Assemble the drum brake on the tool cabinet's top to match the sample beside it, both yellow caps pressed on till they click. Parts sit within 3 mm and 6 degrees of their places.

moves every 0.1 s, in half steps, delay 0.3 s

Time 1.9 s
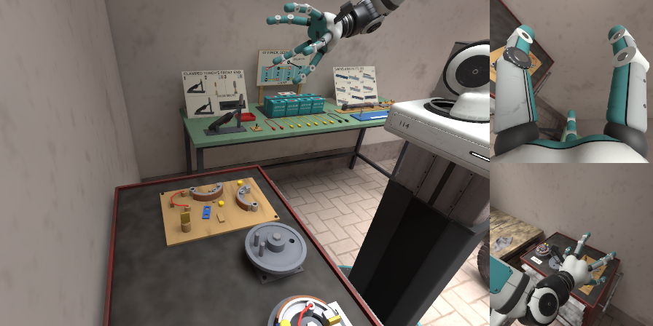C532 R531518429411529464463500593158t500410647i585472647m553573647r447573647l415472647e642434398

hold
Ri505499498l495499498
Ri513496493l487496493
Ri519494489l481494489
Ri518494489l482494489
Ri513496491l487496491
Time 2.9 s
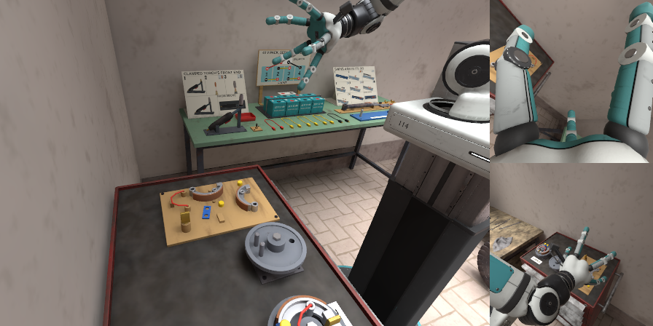C532 R531518429411529464463500593158t500410647i608465633m553573647r447573647l392465633e642434398

R496502498502500498500t500505500m497496500r503496500
R492506494506500494500t500508500m495493500r505493500
R488508488512498490500t500510500m494492500r506492500
R484512482516498488500t500510500m494492500r506492500
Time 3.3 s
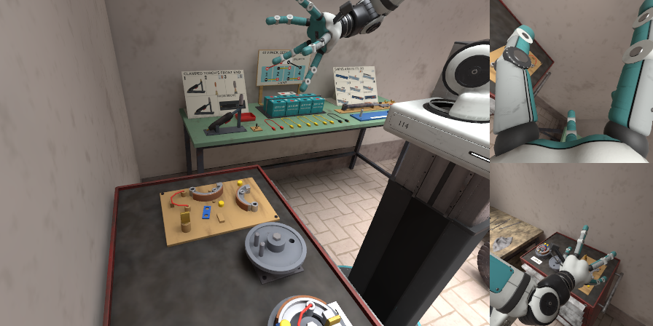C532 R531519429411529464463500593158t500411647i612464630m552572647r448572647l388464630e642434398

R478514478522498484500t500508500m494492500r506492500
R474514476528500482500t500506500m494491500r506491500
R470510474532500482500t500505500m494491500r506491500
R466506472536502484500t500506500m494491500r506491500
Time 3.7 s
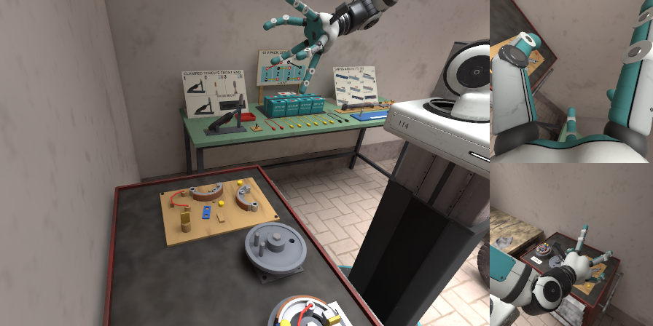C532 R528521425414539467461494592137t500424647i613463629m545562647r455562647l387463629e645434397

R464508468538502486500t500507500m494491500r507491500
R464512462538500488500t500507500m493491500r507491500
R464520456538498490500t500508500m493491500r507491500
R464530450536498492500t500508500m493491500r507491500
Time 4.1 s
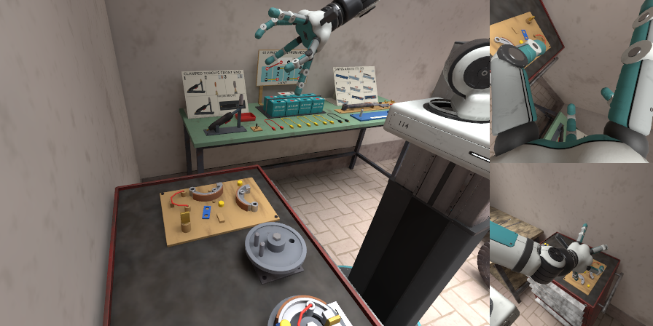C532 R521524420420557480460475588115t500431647i613463629m538551647r462551647l387463629e649434397

R466538448532496496500t500508499m493491499r507491499
R468542450530494498500t500508499m493490495r507490495
R468542454526494500500t500509500m493490492r507490492
R464538454524494504500t500510500m494491489r506491489
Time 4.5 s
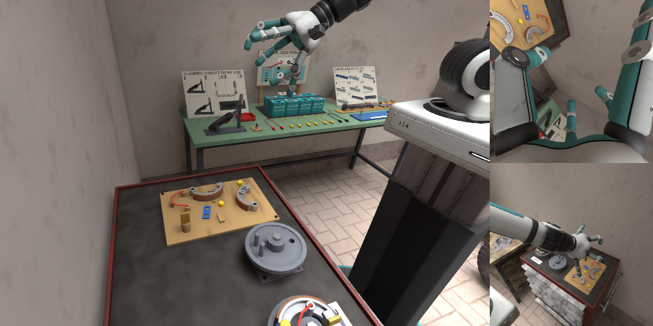C532 R513530410425566496457455578091t500441647i613463629m530541647r471541647l387463629e643434401

R462534456520490508500t500511498m494492490r506492490
R460530456518488510500t500511494m494492494r506492494
R462530458516486510500t500511490m494492497r506492497
R464534460514484510500t500510489m496495499r504495499
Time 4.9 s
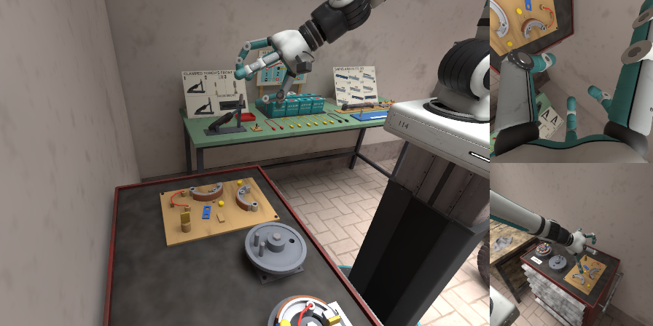C532 R505539400424565506454440565063t500452646i613463629m521528637r479528637l387463629e629434401

R466538464512484508500t500510492m497496499r503496499
R470542466510482504500t500510496
R474544470510482502500t500508499
R478544472510482502500t500498501m499499499r501499499
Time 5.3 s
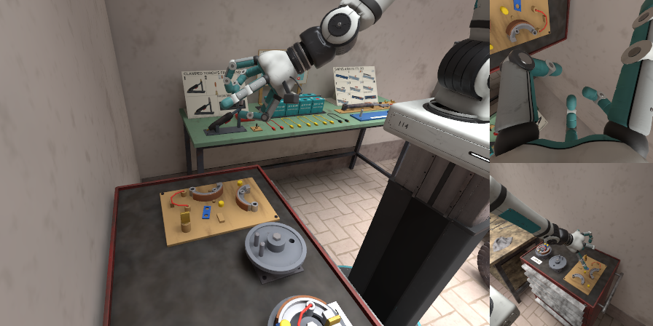C532 R497547390419558505452429552040t500467635i613463629m515520633r485520633l387463629e615436398

R478538472510480500500t500500498i498501502m496494496r504494496l502501502
R476536472510480498500t500503499i500500499m500500501r500500501l500500499
R472534474510480496500i500500499l500500499
R470534474510480492500
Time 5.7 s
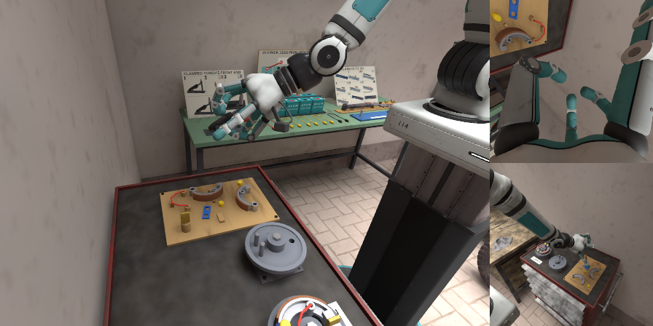C532 R490556383418557498447425540033t500473633i613463629m513519632r487519632l387463629e602441395

R470536474512480488500
R472538476512480484500i500500501l500500501
R476540478514480480500
R480542478514480478500i500500501l500500501
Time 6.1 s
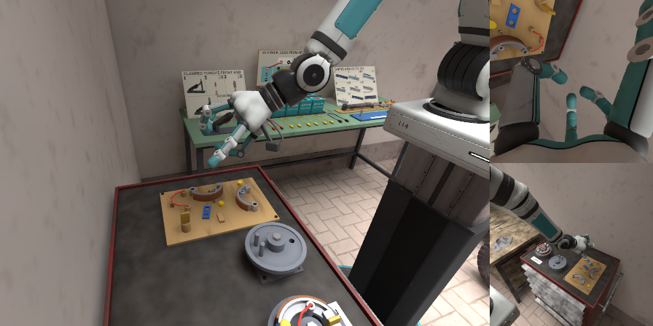C532 R484565376422561491439425525030t500477632i612464629m513518633r487518633l388464629e593446393

R484544478516480474500
R484542482516482470500
R482538480516482468500i501500499l499500499
R480538480516480466500
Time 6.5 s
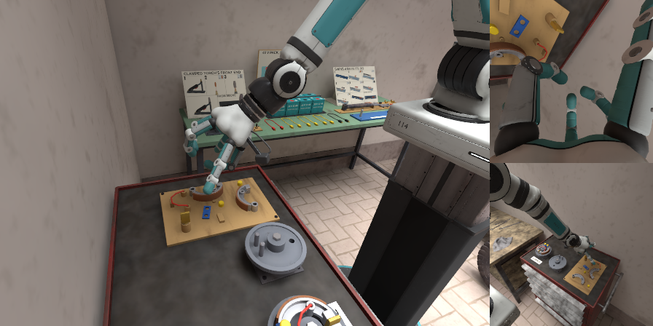C532 R479575371434574487425434506030t500477632i612464630m514519633r487519633l388464630e584452391

R478538480516480466500i502499498
R478536482514482464500l498499498
R480532486514484464500
R484530488512484466500
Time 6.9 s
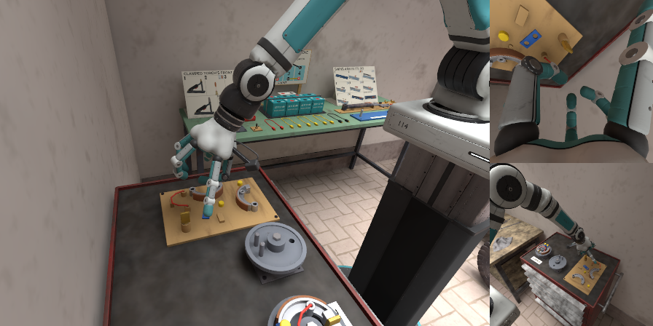C532 R475584366456589490412455487030t500477632i611464631m514519633r487519633l389464631e575461388

R490528490510486470500
R496522494508488474500
R500516498506490478500
R502512498504494482500
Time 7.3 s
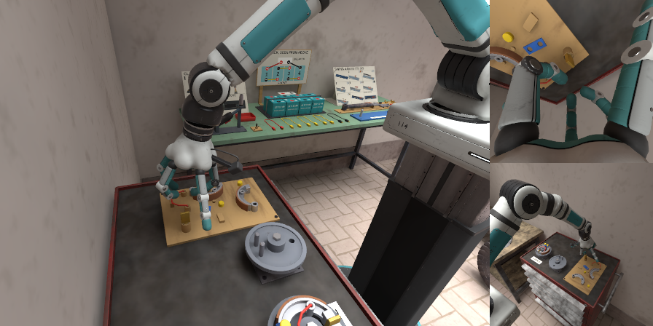C532 R471592363481598495406481472030t500477632i613463629m514519633r487519633l387463629e564475385

R504508498504496486500
R504504500502496492500
hold
hold
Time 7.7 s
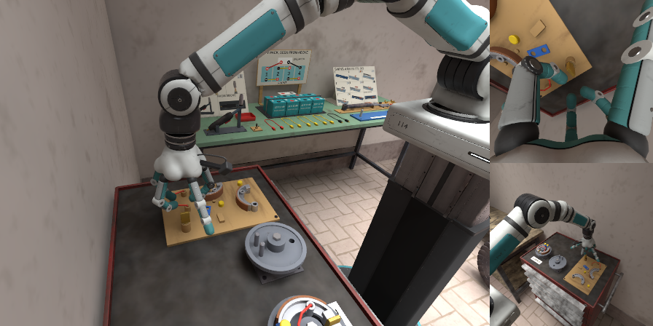C532 R471596362497600499406497466030t500477632i613463629m514519633r487519633l387463629e560484383

hold
hold
hold
hold
hold
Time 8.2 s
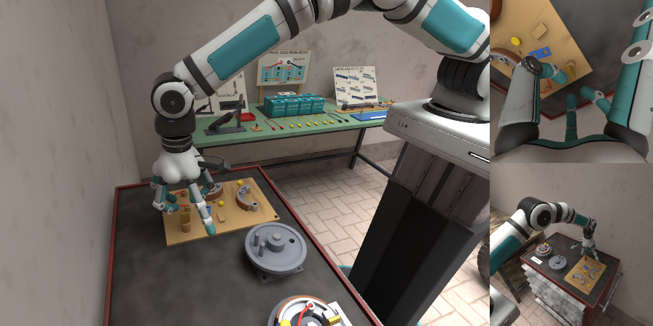C532 R472596362499600500407499464030t500477632i613463629m514519633r487519633l387463629e559485383

R504500502
R504504502500500498500
R504512502
R504518502500502500500
R504522502500502500500
R504526500
R502526500
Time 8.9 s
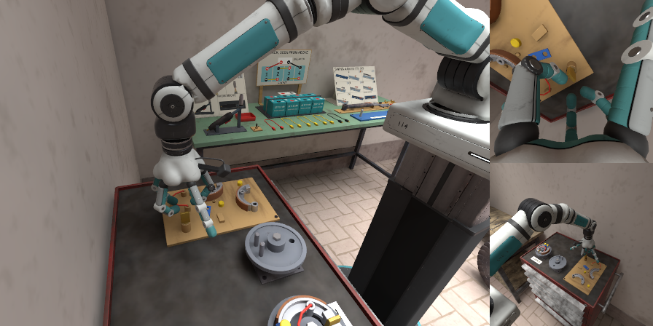C532 R472599362500600500406500465030t500477632i613463629m514519633r487519633l387463629e559486383

R502520502
R502512502
R502508502t500501501m499498500r501498500
Rt500505501m497496500r503495500
